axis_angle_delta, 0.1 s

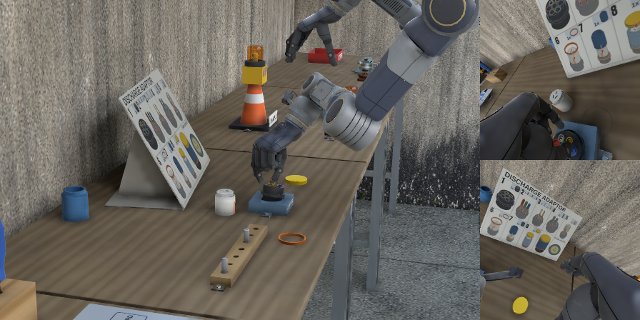R 495 -164 1190, 0 0 -100, 100 0 0, 96, tips 15 -12 123, 21 106 124, 4 106 125, -13 107 122, -28 104 102. L 520 35 936, 4 1 -100, -64 -77 -3, 11, tips 15 -27 124, 15 -65 125, 7 -42 72, -10 -40 65, -22 -40 57. Base. Camera -190 1706 1494, 41 -87 -27, -90 -43 1

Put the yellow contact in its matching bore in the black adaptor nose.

right rotation: -0.55 -0.84 0.00 0.1
left position: -0.2 0.6 1.3; gripper: 1.5; thumb: -0.1 0.3 0.1; index: 0.0 0.0 0.0; middle: 0.0 0.0 0.1; ring: 0.0 0.0 0.1; little: 0.0 0.0 0.0
base: 0.0 0.0 0.0
